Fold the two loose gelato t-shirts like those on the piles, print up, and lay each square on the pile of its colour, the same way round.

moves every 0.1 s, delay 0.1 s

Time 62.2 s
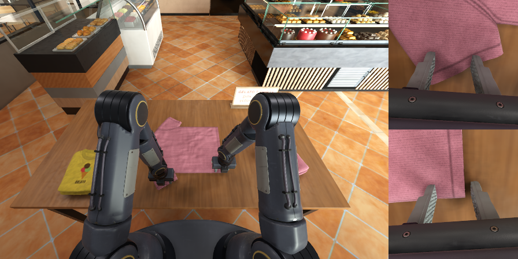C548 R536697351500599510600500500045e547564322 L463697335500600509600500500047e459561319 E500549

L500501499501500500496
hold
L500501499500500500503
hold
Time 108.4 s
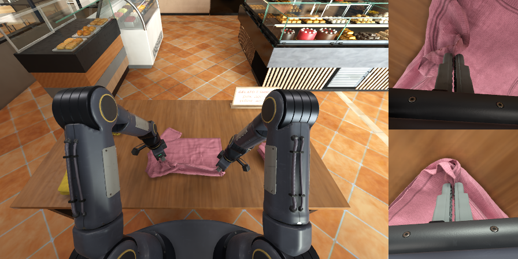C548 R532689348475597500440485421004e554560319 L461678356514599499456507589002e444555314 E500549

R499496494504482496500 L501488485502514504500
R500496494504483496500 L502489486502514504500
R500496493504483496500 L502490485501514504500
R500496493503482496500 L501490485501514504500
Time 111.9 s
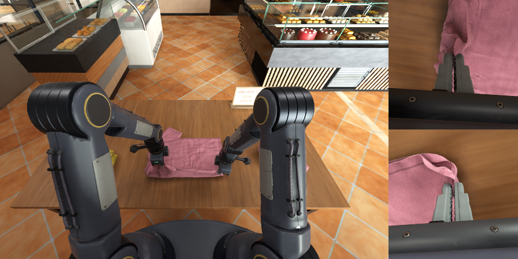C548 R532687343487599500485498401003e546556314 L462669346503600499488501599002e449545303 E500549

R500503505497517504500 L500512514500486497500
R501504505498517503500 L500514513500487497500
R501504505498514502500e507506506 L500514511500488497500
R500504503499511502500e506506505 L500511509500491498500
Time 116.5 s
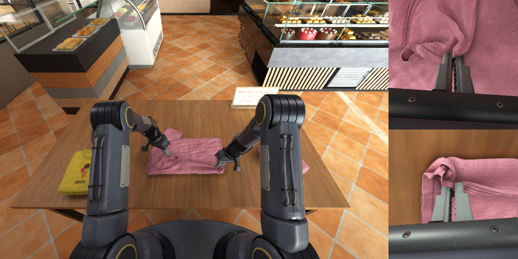C548 R533694355466594500408466481005e553567324 L462693374530595490419530550003e444577330 E500549

hold
hold
R500500499500500500497
hold
hold
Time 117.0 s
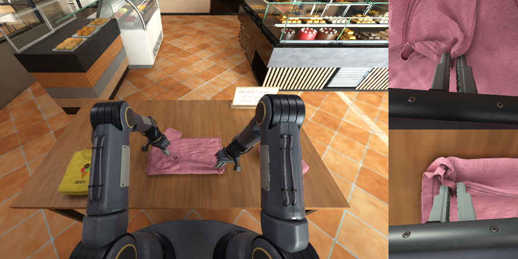C548 R533694355466594500408466481009e553567324 L462693374530595490419530550008e444577330 E500549

hold
R500499499500500500505
R500499499500500500511 L500499499500500500508
hold
hold
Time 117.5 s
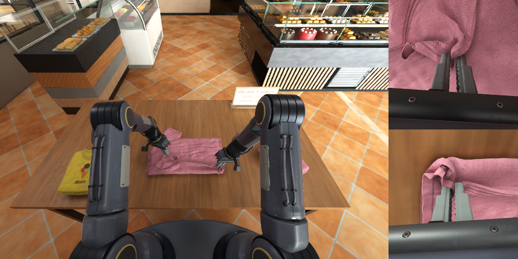C548 R533694355466594500408466481009e553567324 L462693374530595490419530550008e444577330 E500549

hold
hold
hold
R500499499500500500509 L500500499500500500508
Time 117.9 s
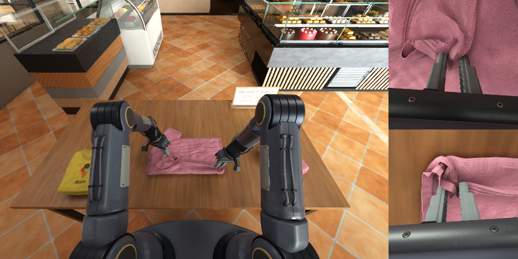C548 R533694355466594500408466481015e553567324 L462693374530595490419530550016e444577330 E500549

hold
hold
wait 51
R501495500501500499500 L500494500501501501500
R502490500501499498504 L499489501502502501504
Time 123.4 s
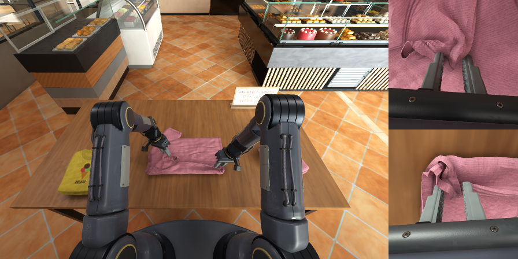C548 R533694355466594500408466481024e553567324 L462693374529595490419530550024e444577330 E500549

R503484499501498498500 L498483502504504502500
R503481499501496497506 L497480502505507503507
R504481502502494496500 L498480504507513504500
R505484504502491496500 L497483507509519504500
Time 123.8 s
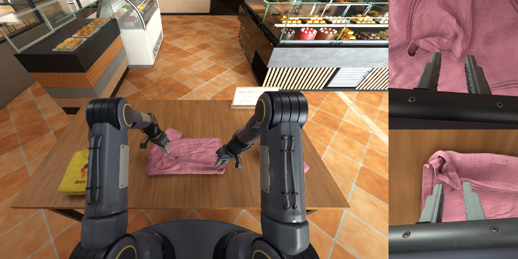C548 R534688356469595500407470476028e550562320 L461686376525596493422524558031e445572327 E500549

R505486507503489496500 L497486511510526505500
R504487511503487496500 L497488513510530505503
R503489514503486497500 L498489515510532505500
R502490517503486497500 L497490517511533506500
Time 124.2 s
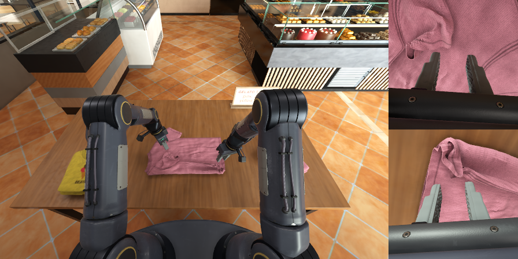C548 R536682360475597499411477460030e547559318 L460681381517598499449510586034e446568325 E500549

R502491519503486496503 L498491519511532506500
R502491522503486496500 L498492521511532505504e493504502
R502493523503486497500 L498494520511532505500
R501495523504486497500 L497495521511533505500
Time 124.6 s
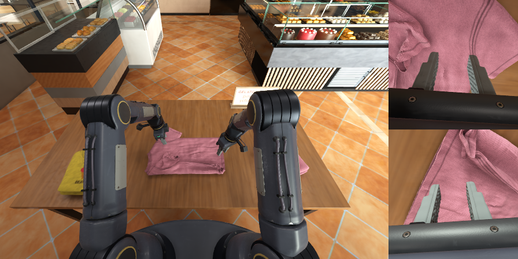C548 R536678368480598499420483442033e544560318 L459678389511599508493493600038e445568325 E500549

R501497522504486496500 L499496521511533506500
R502497522503486496500 L498497520511532506500
R502498521503485496500 L499498519511533507500
R502499519502485497500 L498499518510532508500
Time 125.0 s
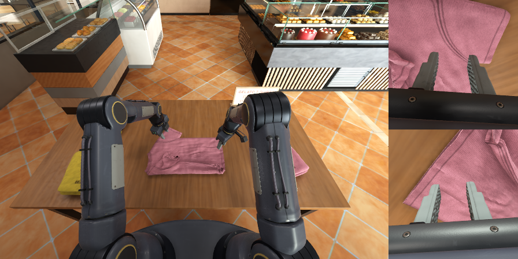C548 R537677378485599499433490426033e543564321 L458676398509598519541479589038e442570325 E500549

R501501518502485497500 L499500518509532509500
R502501519502485497500 L499500518509532510500
R501502519501485496500 L499500518510531510500
R501502519501484496500 L499501518510532510500
